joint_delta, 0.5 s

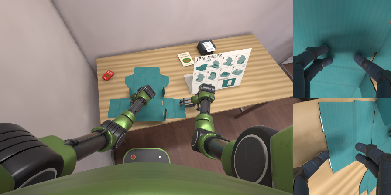R joints 19 10 69 -3 -77 -108, 484 -282 816, 1 60 -80, 0 80 60, 50, tips 0 -34 146, 12 33 147, -12 33 147. L joints -30 16 57 -36 -89 -49, 511 54 800, 16 -4 -99, -3 100 -4, 44, tips 0 31 143, 12 -34 146, -12 -25 146. Torso joints 763. Base. Head 0 64. Camera 90 -1 1747, 44 0 -90, 0 -100 0

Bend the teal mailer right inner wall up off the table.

R489501495499503511501t500499500i500499500m500499500 L503505470504527511485t500495501i500508500m500499500 T499 B500500500
